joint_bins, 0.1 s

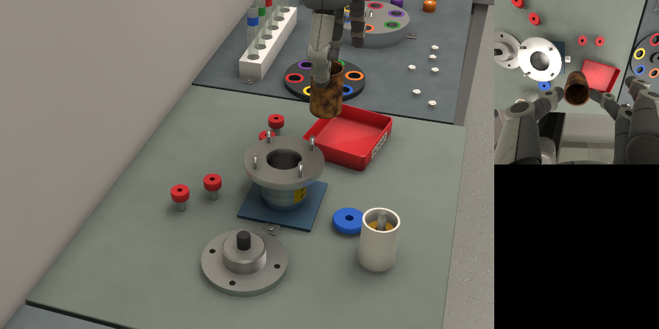R joints -4 13 -32 102 -14 79 36, 508 -204 205, 0 1 -100, 0 -100 -1, 45, tips 0 -35 176, 30 95 176, 0 34 178, -30 98 175. Torso joints 666. Camera 325 706 711, 26 -75 -61, -95 -31 -2

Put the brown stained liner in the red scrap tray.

136 132 126 129 133 123 119 51 128 128 128 128 128 128 128 128 128 128 128 128 128
